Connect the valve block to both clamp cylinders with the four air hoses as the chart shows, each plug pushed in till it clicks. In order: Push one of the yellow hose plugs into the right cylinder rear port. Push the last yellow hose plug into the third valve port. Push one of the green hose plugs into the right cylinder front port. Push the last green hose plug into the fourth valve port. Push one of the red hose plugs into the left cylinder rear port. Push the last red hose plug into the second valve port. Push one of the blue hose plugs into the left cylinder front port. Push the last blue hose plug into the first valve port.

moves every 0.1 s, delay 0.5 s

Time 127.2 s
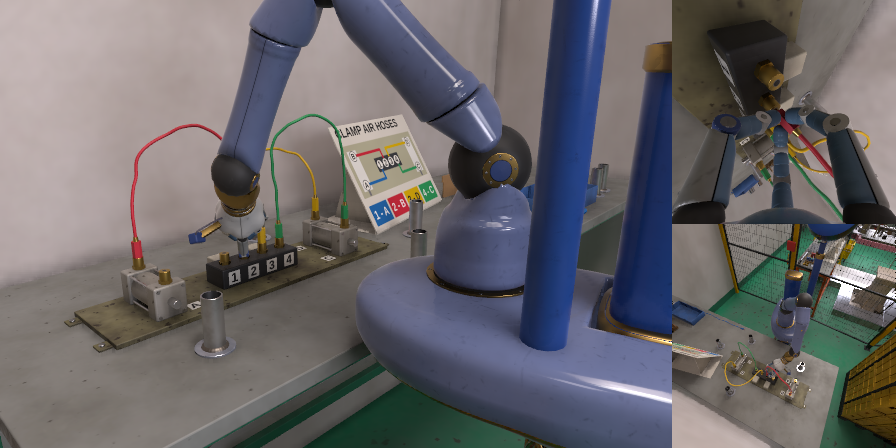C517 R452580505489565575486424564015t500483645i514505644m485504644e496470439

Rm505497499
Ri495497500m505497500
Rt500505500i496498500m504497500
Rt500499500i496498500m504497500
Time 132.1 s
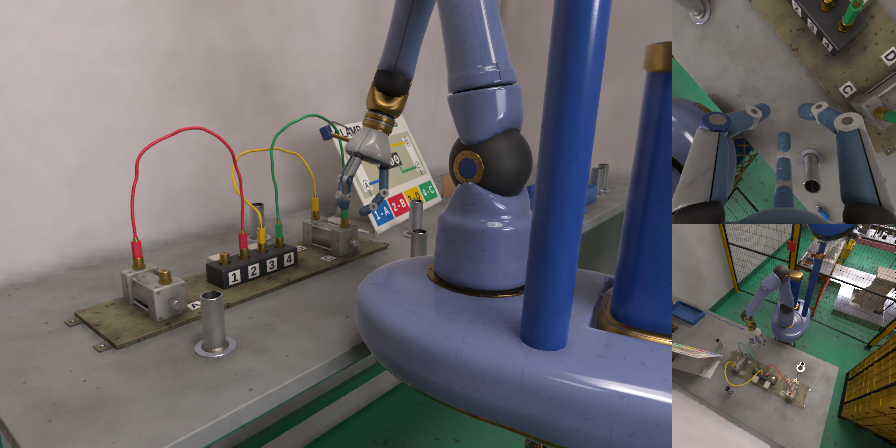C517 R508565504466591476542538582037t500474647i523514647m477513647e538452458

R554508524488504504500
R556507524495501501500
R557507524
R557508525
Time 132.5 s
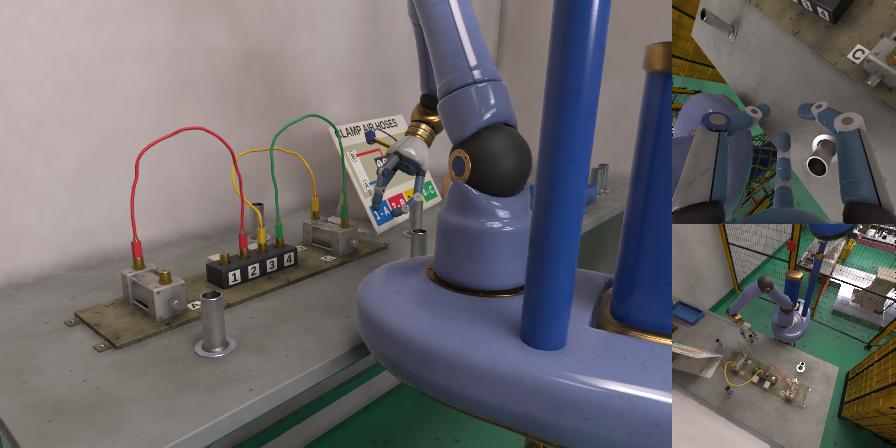C517 R525567512451574454546567558037t500474647i523514647m477513647e536463482

R557510526
R558512525t500497500i502501500m498501500
R556518523t500492500i507503500m494504500
R551524520t500493500
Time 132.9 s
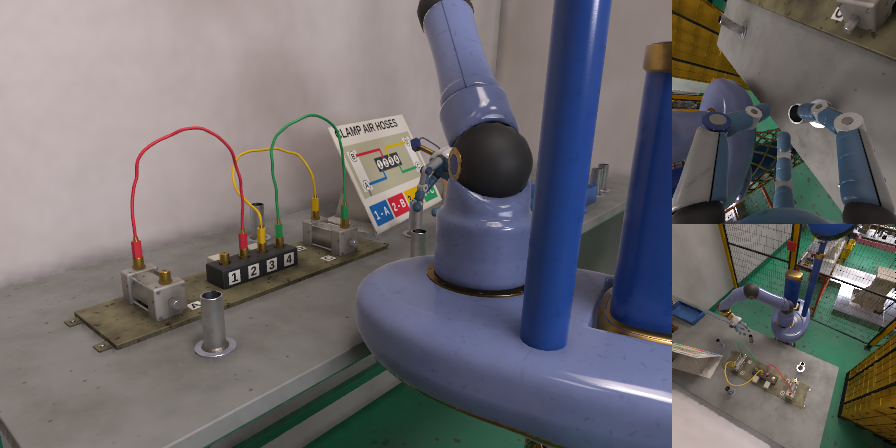C517 R548569523445564446546577545037t500474647i523514647m477513647e546478501

R537531513
R522534506i502501500
R508529501
R501520499e498511503
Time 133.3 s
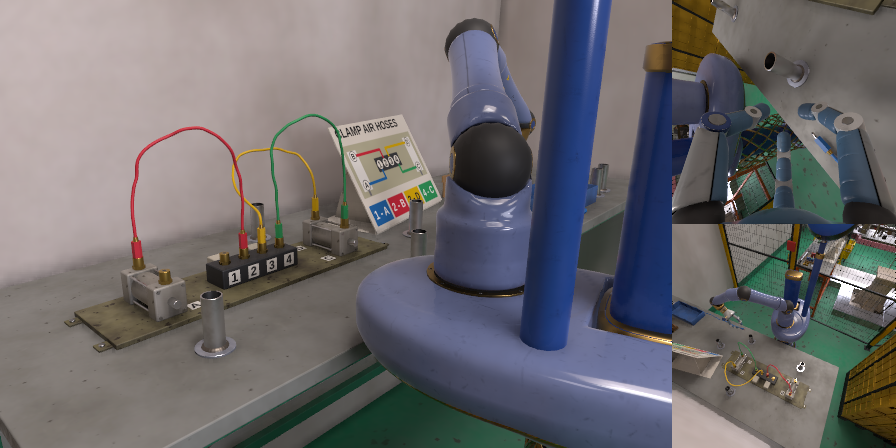C517 R573574533445563446545577544039t500472647i523514647m476514647e561492511

R499512498501500499500
R499505499
hold
hold
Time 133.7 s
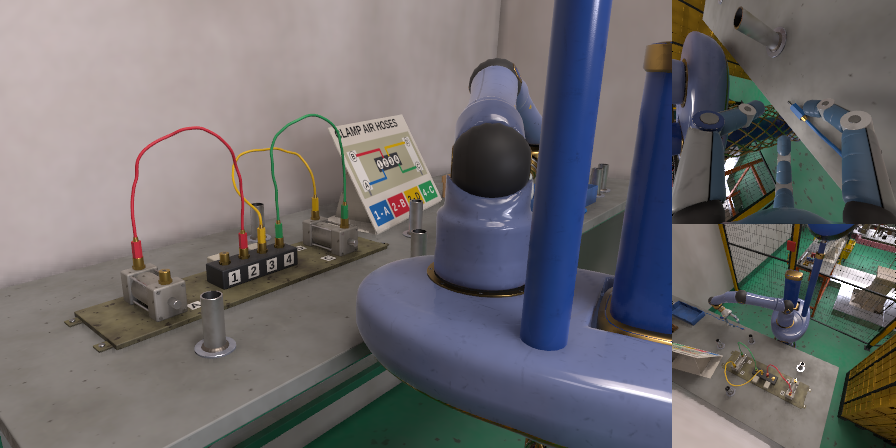C517 R587586538445563446545577544051t500466647i529517647m471517647e574509515

R499500500
hold
hold
hold
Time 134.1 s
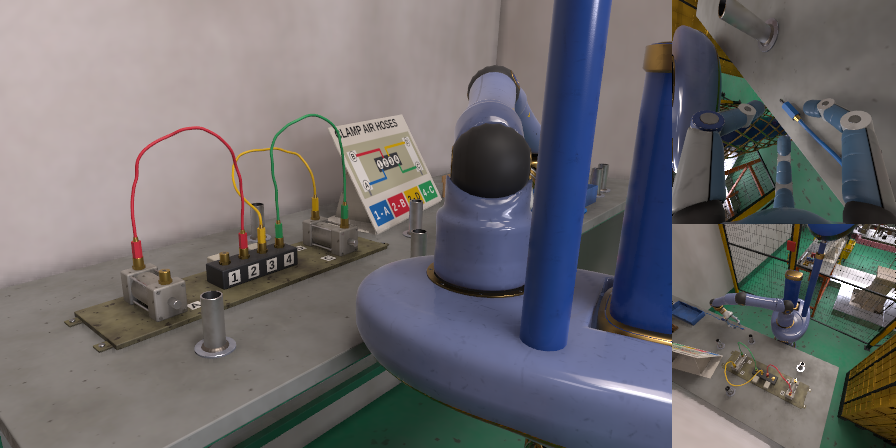C517 R586591537445564446546577545051t500466647i529517647m471517647e574513516

R498503496t500505500i495497500m505497500
R496508492
R494514489t500505500m505497500
R494518488t500505500i495497500m505497500
R495518491t500502500i497498499m503498499
R496516494t500507498i491495497m509495497
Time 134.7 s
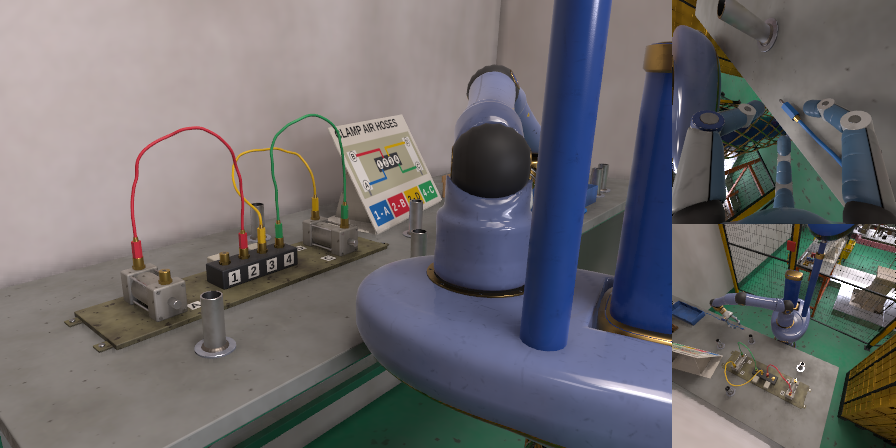C517 R586591537445564446546577545051t500466647i529517647m471517647e573512516

R497512497t500501499i498499499m503498499
R499509498t500506498i493496497m507496497
R499509499t500499501i503503502m496504502
R499510499i501504503m498504503
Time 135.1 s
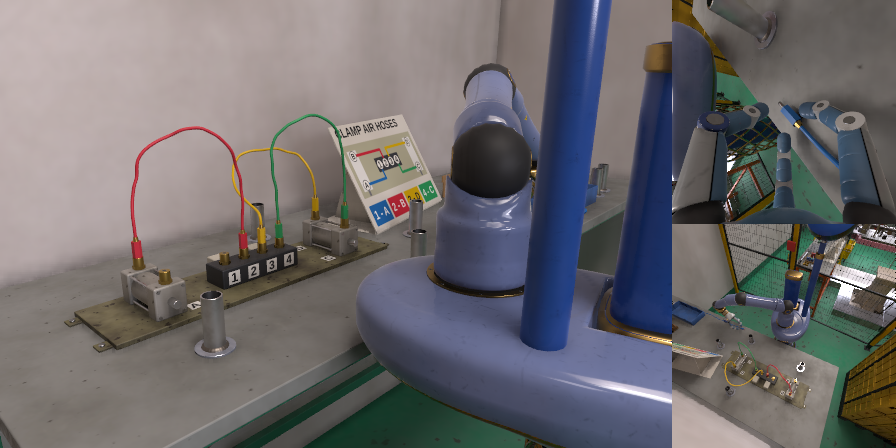C517 R584596533445564446546577545039t500472647i524514647m477514647e572512517

R499508499t500501502i500505504m499505504
R498507499t500503501m500507504
Rt500505500i498507504m501507504
Rt500506500i497507504m502507504
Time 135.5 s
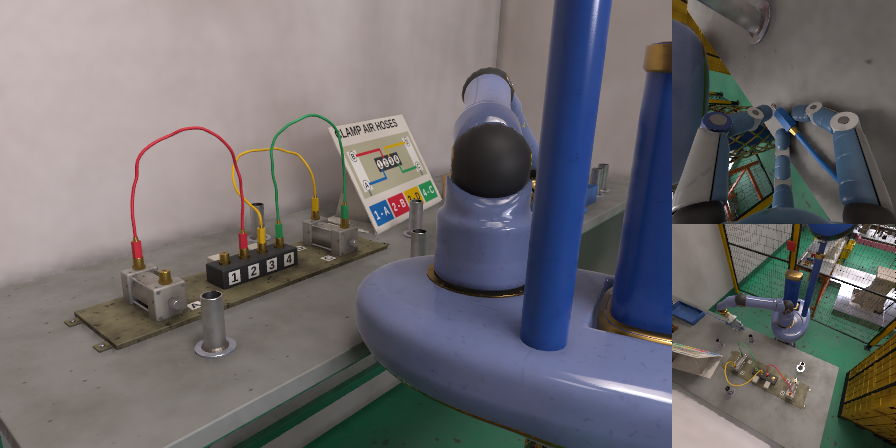C517 R583601531445564446546577545025t500477645i518507644m483507644e571514517

Rt500506500i502510503m498510503
Rt500504498i497507501m502507501
R498506498t500509495i491503497m509503497
Rt500513492i484499493m515500493
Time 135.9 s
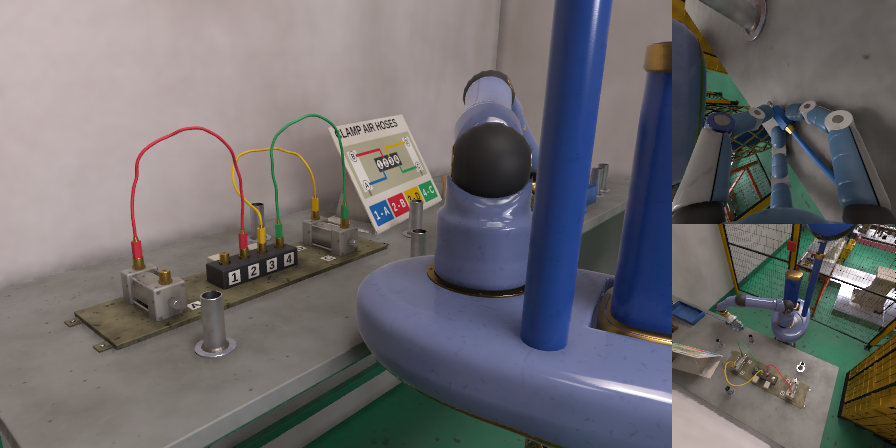C517 R583602532445564447546576545020t500478647i516501643m485501643e572515517

Rt500514493i484499493m516499494
R499504499
R499498499
R499491499
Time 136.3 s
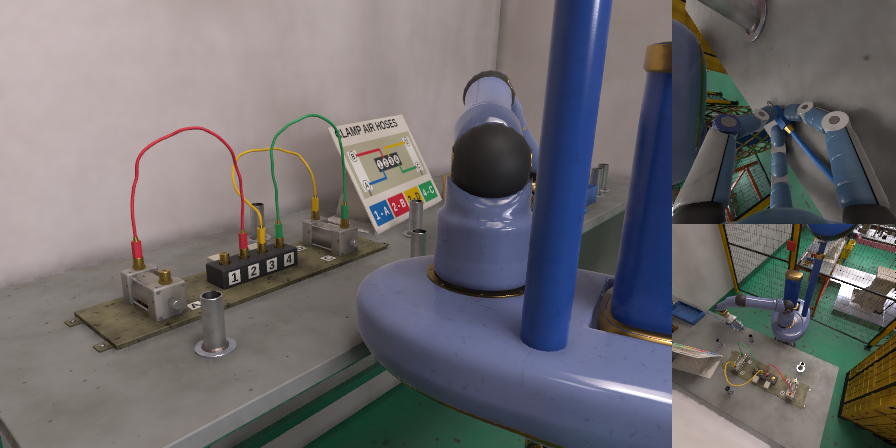C517 R583602532445564446546577545016t500481648i515500644m485500643e572515517

R499485499t500509496m515498493
R500483500t500501499i485497492m515497491
R500488501t500499501m515496491
hold
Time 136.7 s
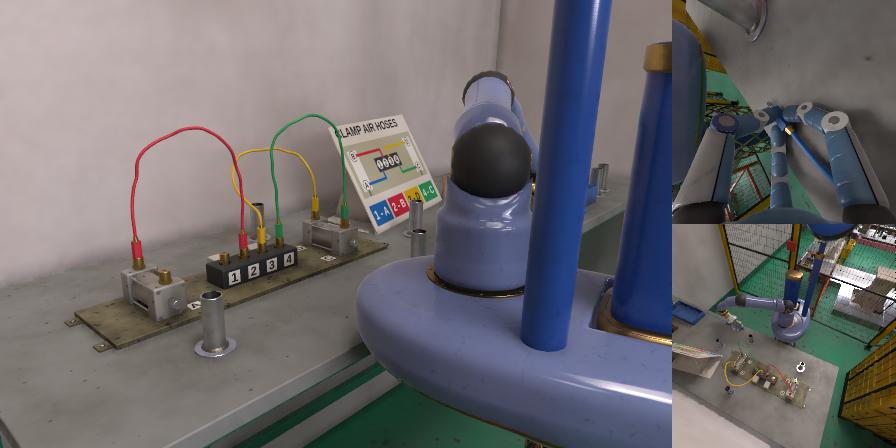C517 R583603531445564446546577545013t500483646i514500643m487499643e572515517

hold
Rm516497491
R499497500i484497491
R496485502
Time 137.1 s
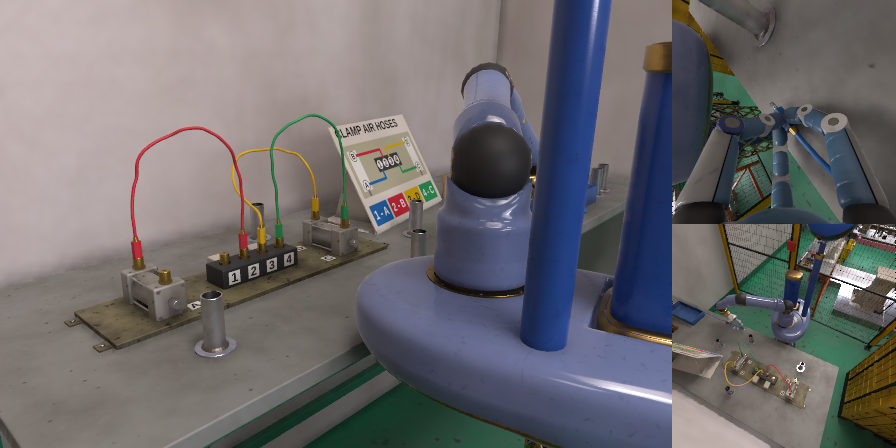C517 R583597531445564446546576545005t500492642i512501643m488501643e571511517

R491469504
R480455509m517497490
R469446514501499500500t500499500e475467491
R459445515504497500500t500499501i483497491
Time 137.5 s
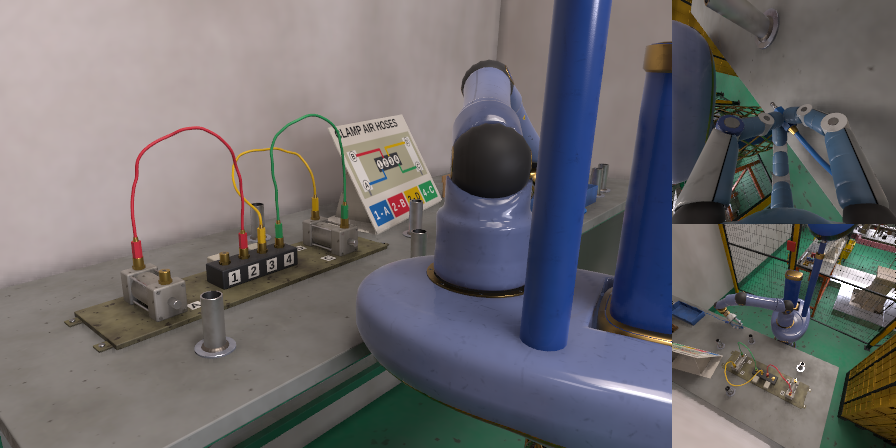C517 R583596531445564446546577545006t500491642i512501643m488501643e571510516

R453448513508495499500m517498490
R450452508512493499500i483498491
R447455502514491499500
R444459495515491499500m518498490
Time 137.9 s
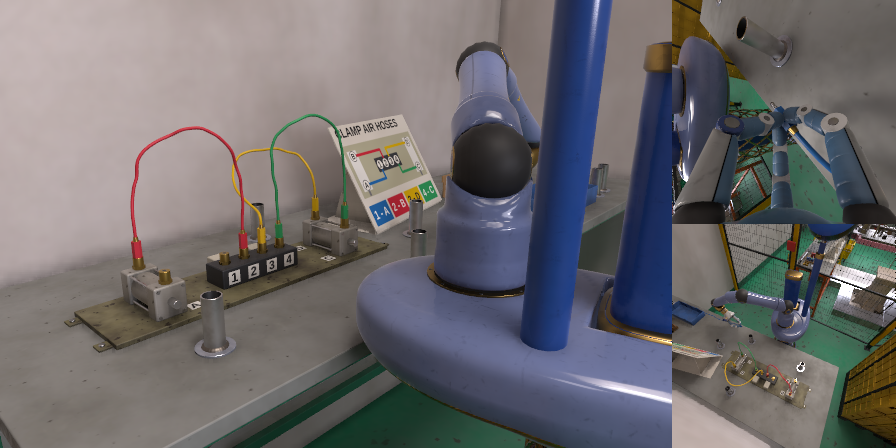C517 R577582534446565447546576545006t500491642i512501643m488501643e567502514

R443464487516491498500
R444471477518490498500i483497490
R445476468518489498500t500499500m518498489
R448482462518489498500t500505497i487498493m513498493
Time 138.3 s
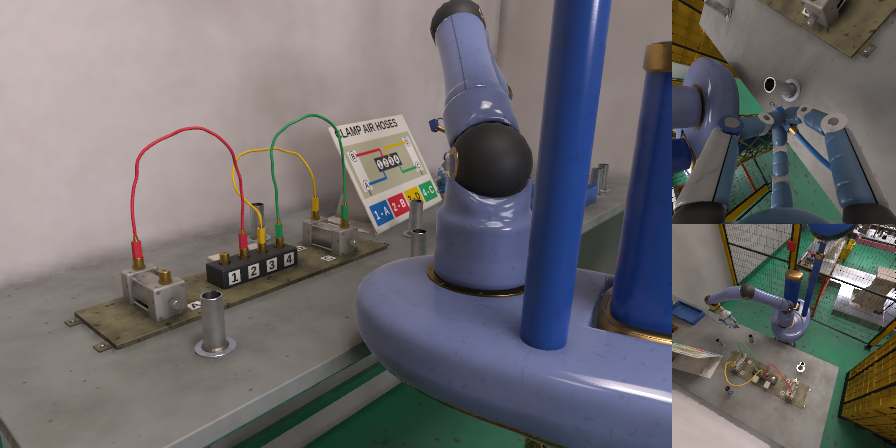C517 R557561539451573452543568559006t500490643i512501643m488501643e553484506

R450486458519489498500
R453490455520489498500
R455493452520488498500t500503498
R457497451520488498500
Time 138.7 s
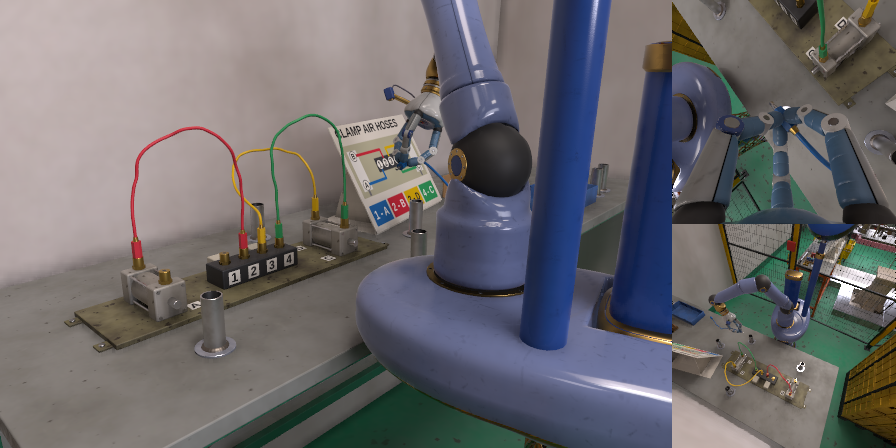C517 R533547533460585466535549580006t500490643i512502643m488501643e541464485

R458499451520489498500
R458500449520489498500
R458501448520488498500
R458503448520488498500
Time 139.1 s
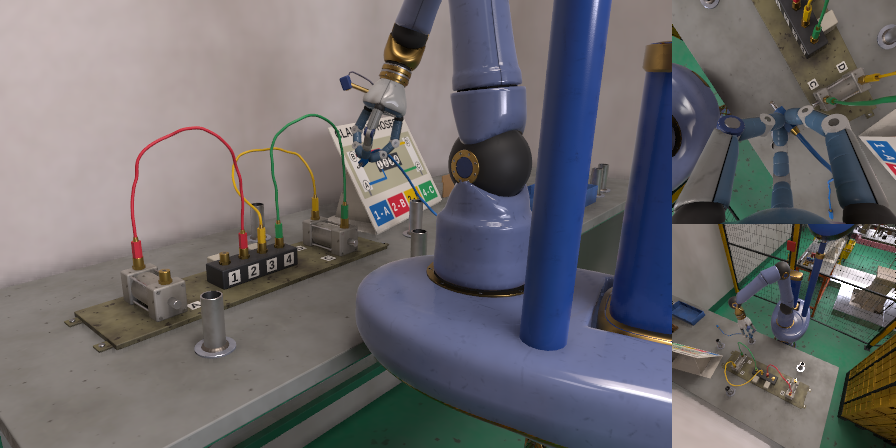C517 R512543515467593486522522595005t500493641i511503643m488502644e544451455

R459504448519489498500t500501500
R459505447518489498500
R459506447518488498500
R460508447518489497500
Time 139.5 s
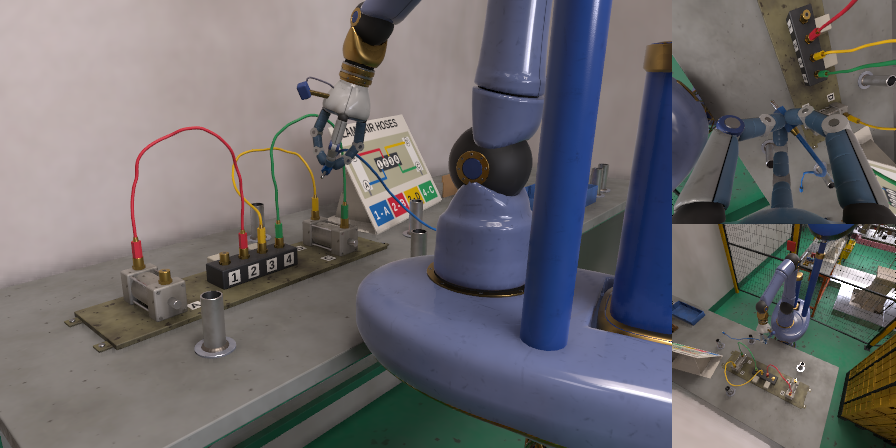C517 R494543495472595510505492600004t500493641i511504643m488502644e558448435

R460510448517490497500
R459510447516490498500
R457509447515490499500
R455508448514490500500e415519543
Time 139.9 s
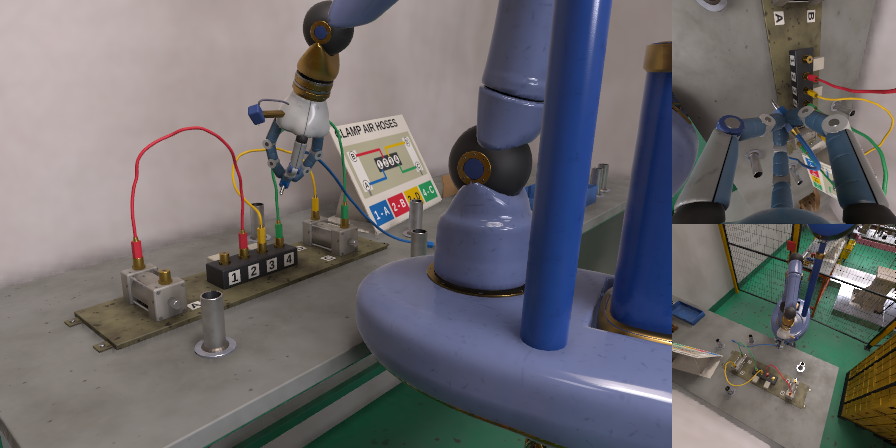C517 R476545474472590532488463592004t500493641i511504643m488502644e561449427

R453509453513491500500i488495493e415529520
R456510474511494499500e433530506
R461511502508496500500e457524505
R470517533
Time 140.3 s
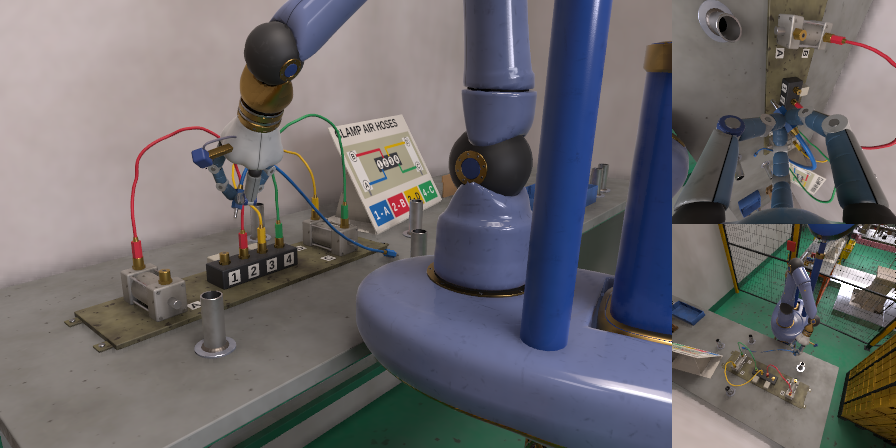C517 R459548452470581551472442576004t500493641i511504643m488501644e545449434

R478524552
R483528551
R486529539
R490525525
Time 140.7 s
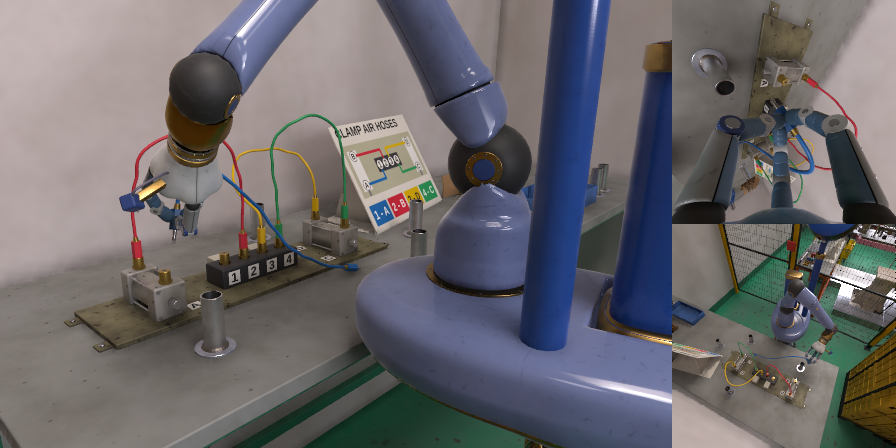C517 R439551437465572560464430562004t500493641i511504643m488501644e512459446

R495518516
R499511509
R500505505
hold
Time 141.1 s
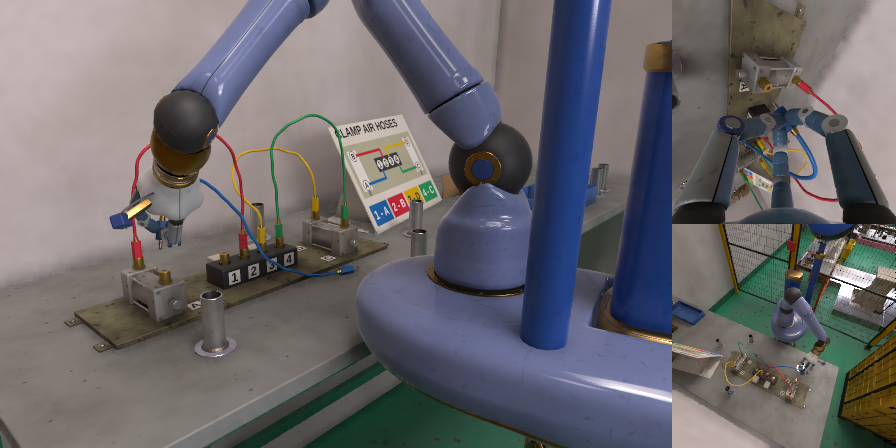C517 R430561454463570561464429560004t500493641i511504644m488501644e504465452

hold
hold
R500500500
hold
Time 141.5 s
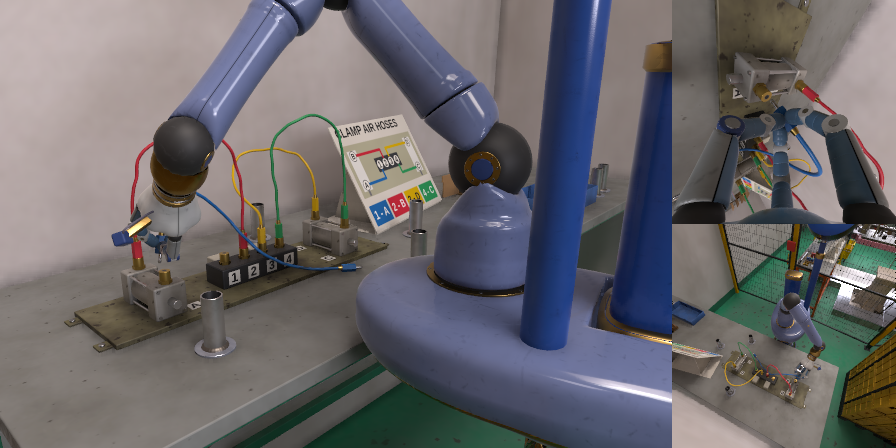C517 R427568460463570561464429560005t500493641i511504644m488501644e499469455

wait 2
R500501501505500498500
R500503501510500496500
R499505500512500496500
R499504500512500497500
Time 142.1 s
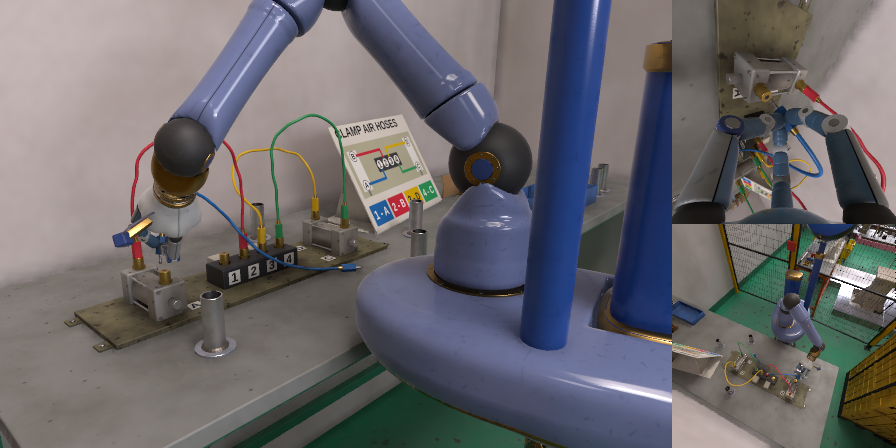C517 R427569460463570561464429560005t500493641i511504644m488501644e499469455

R499504500512499496500e483515492
R499505500512499496500
R499506501508500498500
R500506500
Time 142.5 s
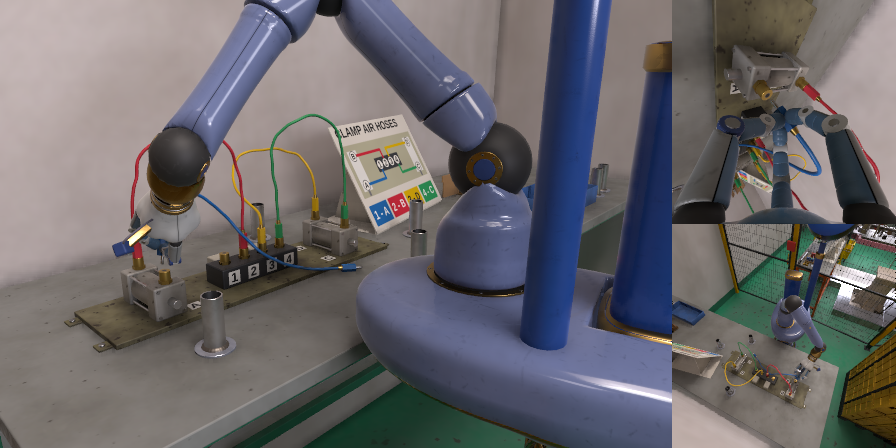C517 R427569460466566567461425553005t500493641i511504644m488501644e497471454

R501506500
R501506500
R500504500
R500502500
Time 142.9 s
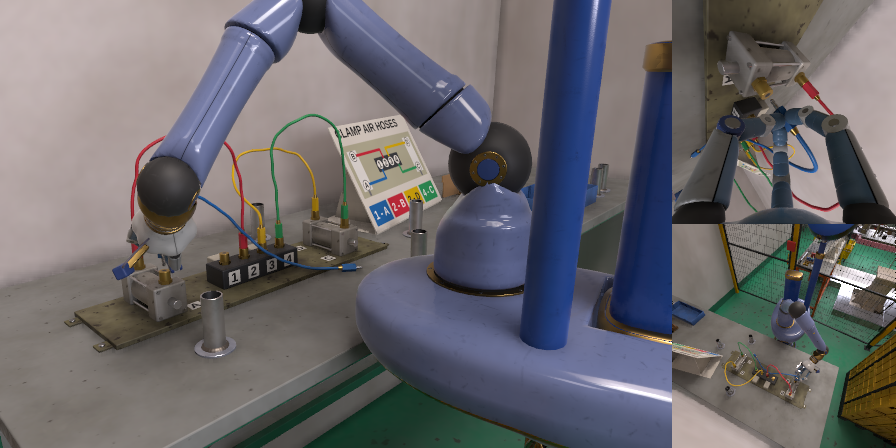C517 R427571461468556577456420540005t500493641i511504644m488501644e490477450

hold
hold
R500504501500499500500t500502499i487494492m515497492
R500508501i486494492
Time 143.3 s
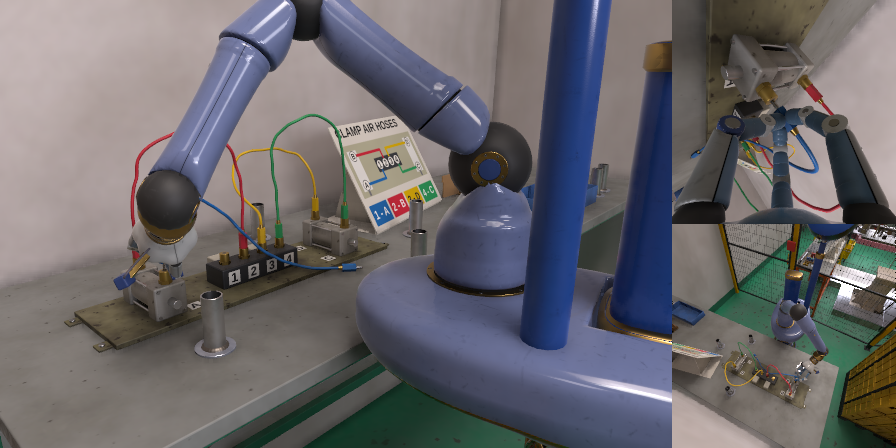C517 R427574461469555578457419539004t500493641i511504644m488501644e487479449

R500511501t500502499i486494491
R500510501
R500508501499500500500m516496491
R500505502m515495491
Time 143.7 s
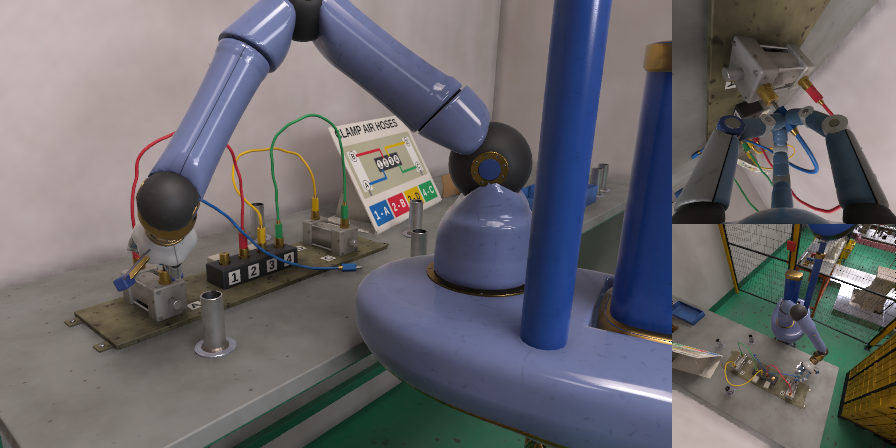C517 R427574461468555578457419539004t500493641i511504644m488501644e487480449

R500500502t500495503i493494495m510498494
R500495502499501500500t500485506i504500501m499504500
R499491503495504504500t500480507i512506503m491509502
R498487503491508508500t500483505i512508503m489511503
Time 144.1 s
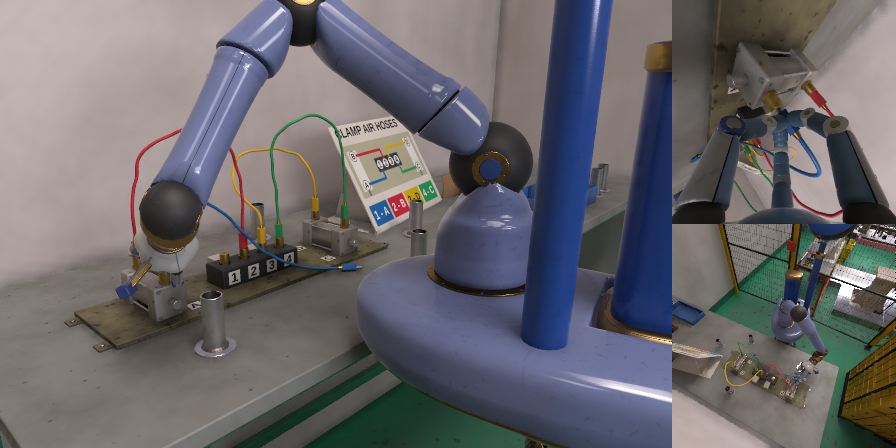C517 R427577461468554578457419539003t500496639i510507644m487502644e486481449

R497486503489510510500i512509503m489511503
R497488503490509509500i505504501m495506501
R498493502494506506500i501501500m499502500
Ri499499500
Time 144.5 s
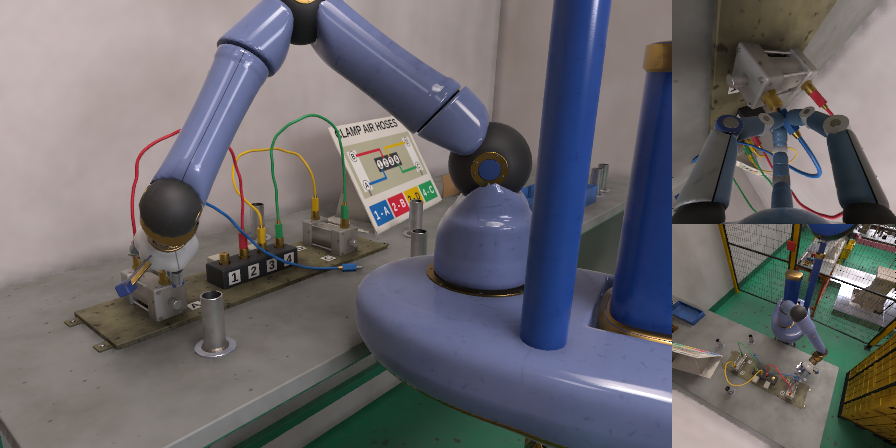C517 R427576461468556577458419541010t500487643i512505644m487502644e486481449

R500499499m501499500
Rt500503500i498498500m502499500
Rt500505500i496497500m504498500
Rt500505500i495497500m504498500
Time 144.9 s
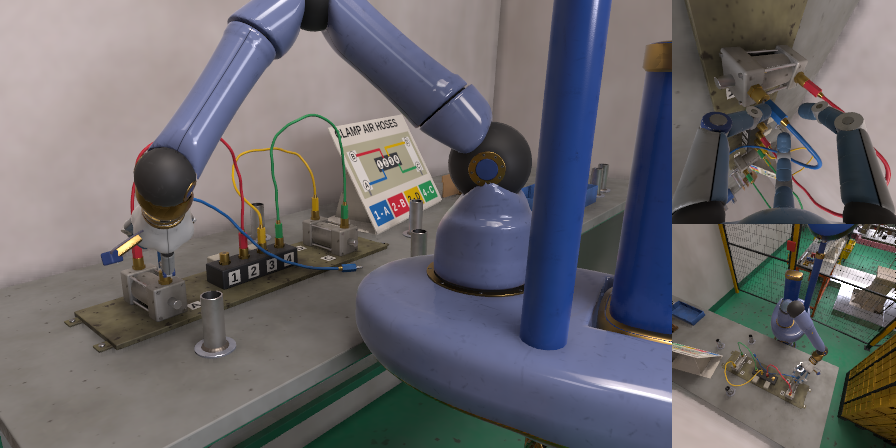C517 R426571462470562572475421557038t500474647i524514647m476514647e491476452

Rt500505500i495498500m504497500
Rt500501500i495498500m504497500
Rt500499500i495497500m504497500
Ri495497500m504498500
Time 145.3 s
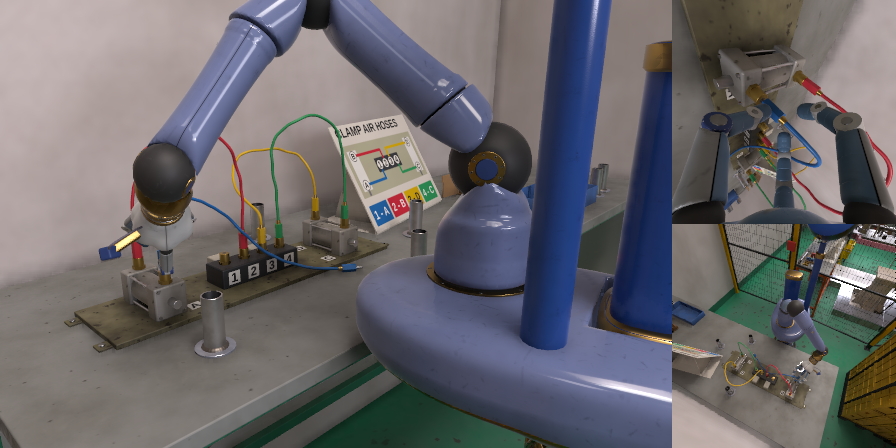C517 R426571462470562572476422557034t500476647i522513647m478513646e491476452

Ri495497500m504498500
Ri495497500m504498500
Ri495497500m504498500
Ri495497500m504497500
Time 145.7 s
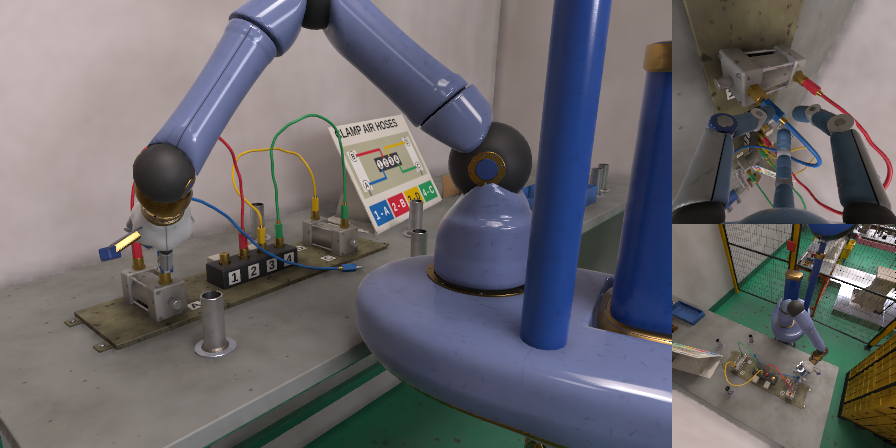C517 R426571462470562572476422557024t500479647i516510647m482510647e491476452

Ri495497500m504497500
R500501500t500501500i498499499m501500500
R500504500t500507498i491495495m508496496
R500507500t500513495i484491490m515492491
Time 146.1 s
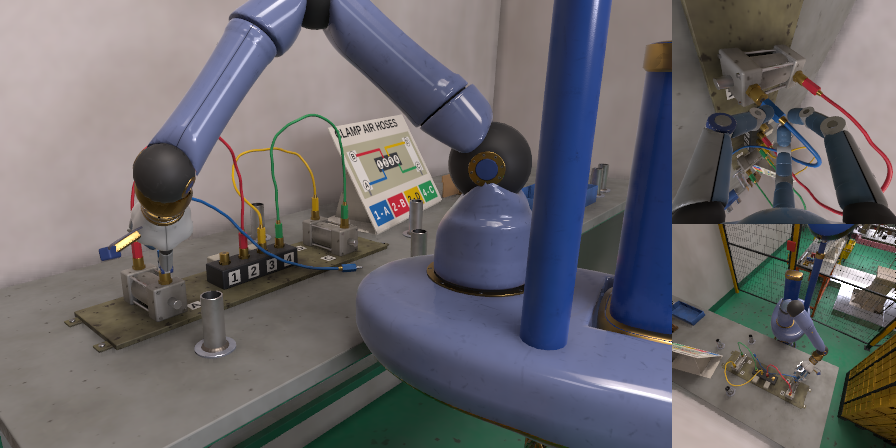C517 R426571462470562572476422557017t500478647i511506647m487508647e491476452

R501509499t500517492i478487484m522487485
R501511499i478486484
R501513500
R501514500e494509504
Rt500508496
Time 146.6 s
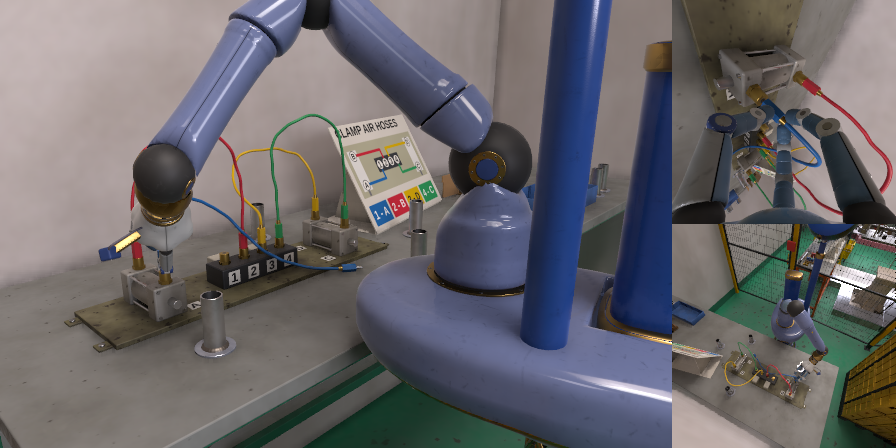C517 R426571462470562572476421557013t500480646i508506648m488507647e491476452

hold
Rt500505498
hold
R500508502
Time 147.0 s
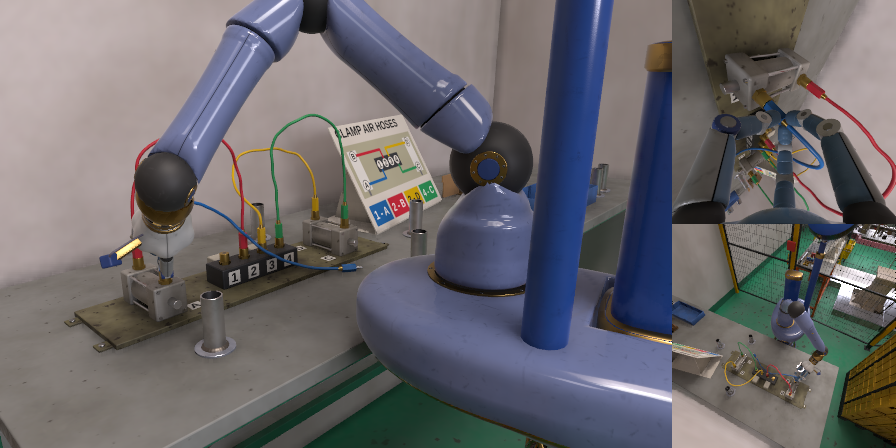C517 R426573461469562573476421557008t500488643i508507647m489508647e490477451

R499504503
R499500505i478483484
R499498505t500500499i486488489m514489490
R500496502t500492502i503498497m500499497
R504489493t500487503i514506499m489506499
R510480482t500495503i499499499m503499499
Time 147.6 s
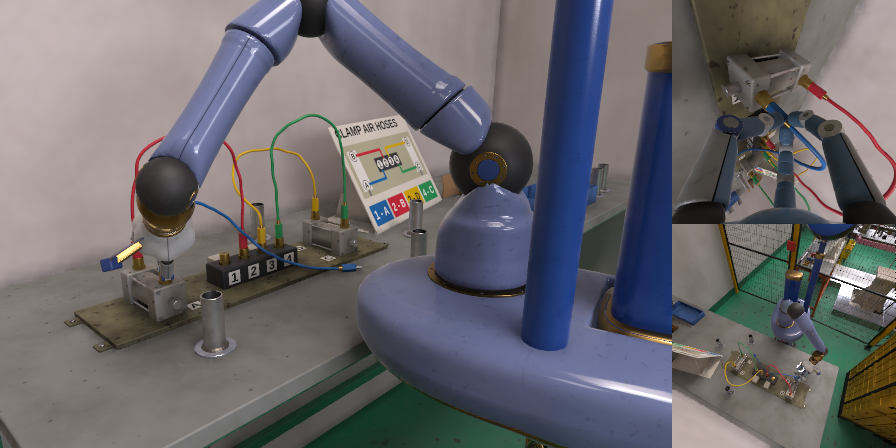C517 R426574461469561573477421556008t500491642i508510648m489510647e489478452

R519470472t500505499i487493495m511494496
R529465472t500515495i476487490m521488491
R540471491t500501501i501501501m499501501
R547483513500500498500t500499503i504504503m498503503
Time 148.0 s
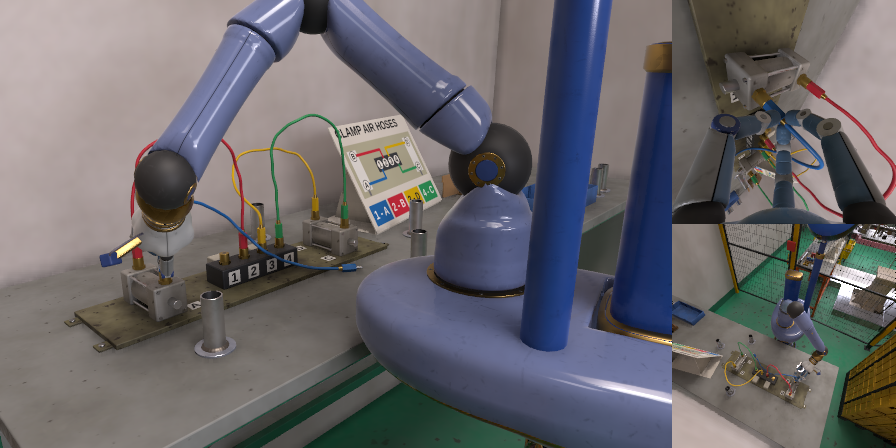C517 R426573461470562572476422557009t500486643i509505647m488506646e491477453

R544495528502499492500t500499503e532480507
R536502533505498485500t500503501
R528506532506496479500t500505500
R524506529506495476500t500505498i494497497m506496497
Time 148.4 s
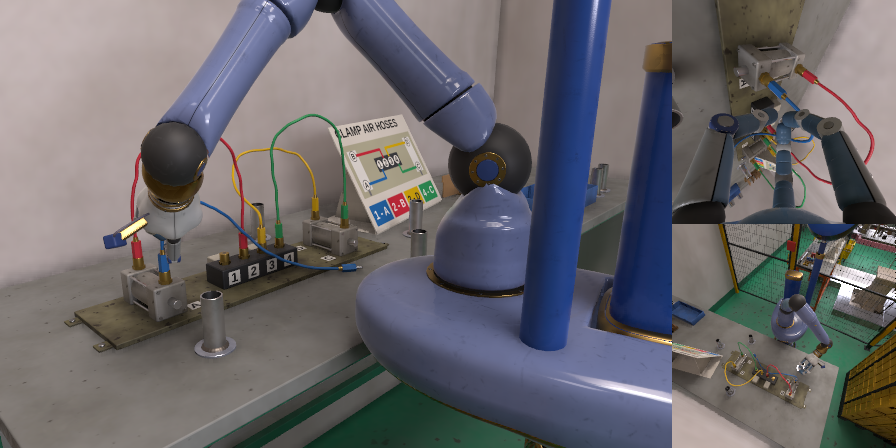C517 R434561452469562572476422557001t500486644i505501643m493502644e498469448

R521506526506495474500t500510495i487493492m514492492
R518507524505495473500t500501501i501501501m499500501
R517507523503494473500t500499502
R516506523501494474500m498502501
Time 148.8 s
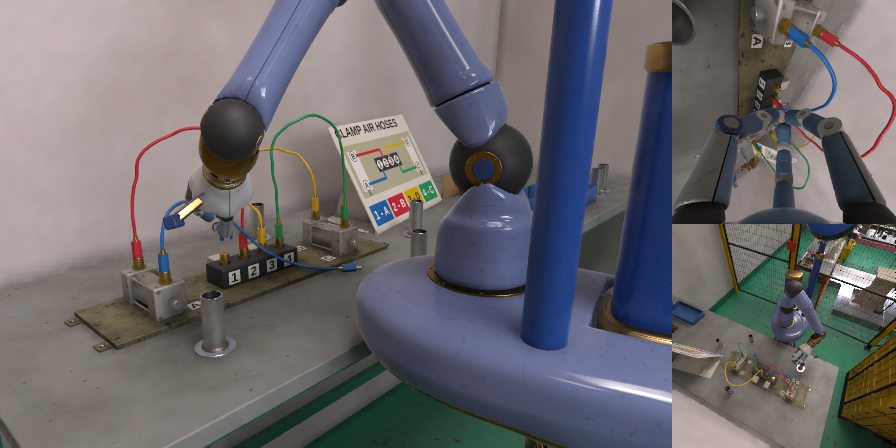C517 R452558460474563574466423554007t500486647i508505646m491505646e512459449

R516506522499494474500e496507516
R515506521498494473500
R515506521496494474500
R515506521495494474500
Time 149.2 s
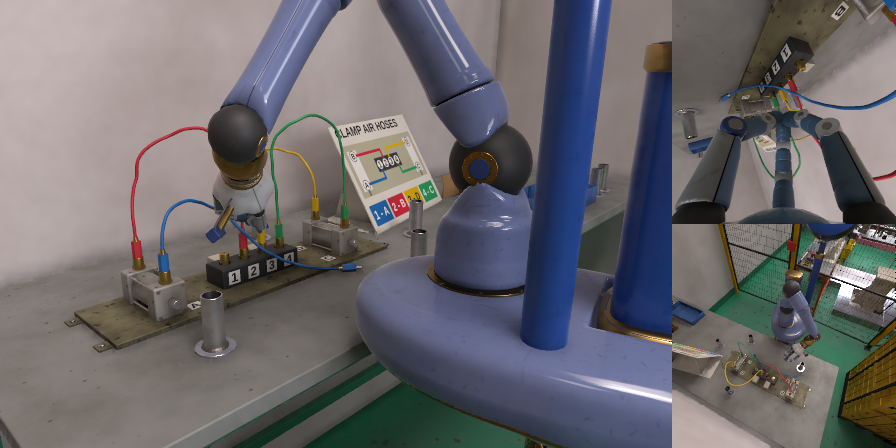C517 R461560472491563577436437544000t500491645i506503645m493503645e512460453

R515506521493493474500
R514506521492493475500
R514507520491494475500
R514508520490493476500e497511521
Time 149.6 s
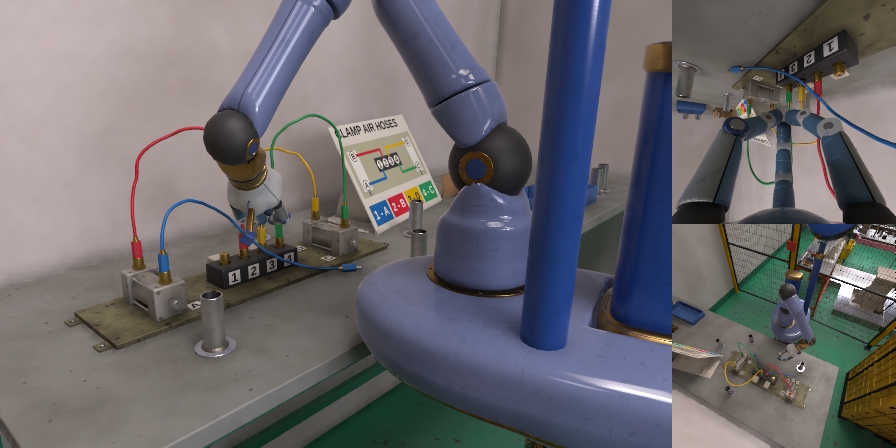C517 R469563481509564577413468537004t500490647i508505647m492505646e510463459

R515509520488493477500
R515509521486493477500
R515510521485493478500
R515512521484493479500t500498500i502501500m498502501
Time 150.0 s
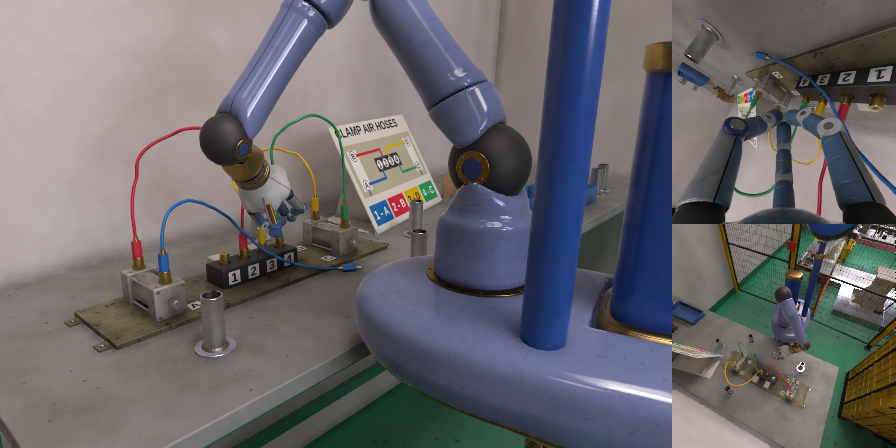C517 R476566490527564572405506530004t500490647i508505647m492505646e510465465

R516515521483493480500t500492500i507504500m493504501
R516517520482493481500t500498500i502501500m498501500e502519526
R516521520481493483500t500495500i506503500m495503500
R516524519481493485500t500492500i508504500m492505500
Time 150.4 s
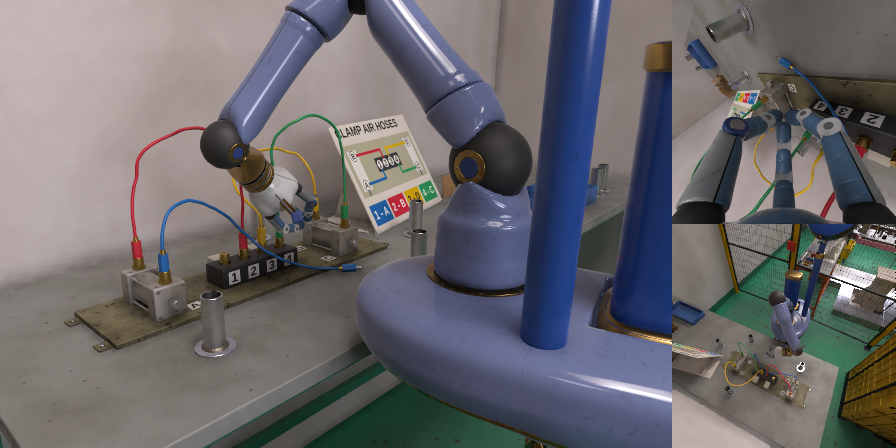C517 R483569498543564564411543516004t500490647i508505647m492505646e509470474

R515524515483494487500t500485500i513507500m487508500
R512523511486495490500t500484500i515508500m485509500
R509520508492497495500m489506500
R506516505497499499500
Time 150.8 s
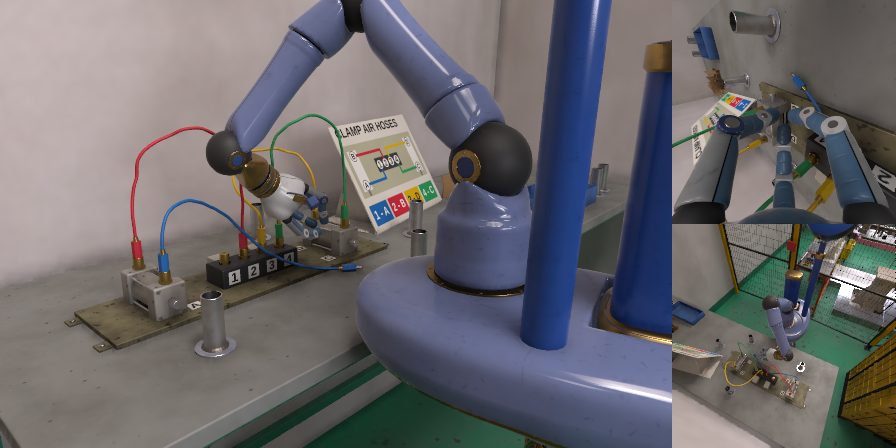C517 R490576507556564552428569493013t500485647i512507647m488507647e509476484

R503509502
R501504501500500500500i501501500
hold
hold
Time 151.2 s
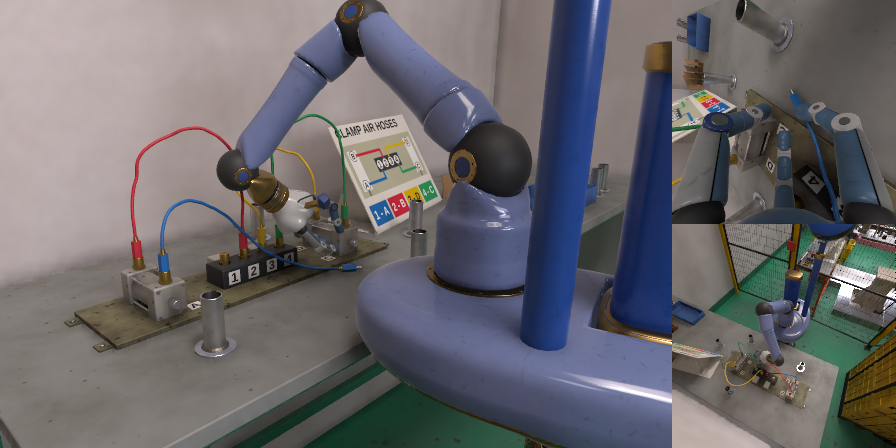C517 R496586513565564541444577469038t500472647i523513647m477514647e510486493

hold
R512504506500499501500t500505500i496498500m504497500
R523510512500498501500t500505499i495497499m505497499e513499509
R521515511t500503500i498499500m502499500e509506511
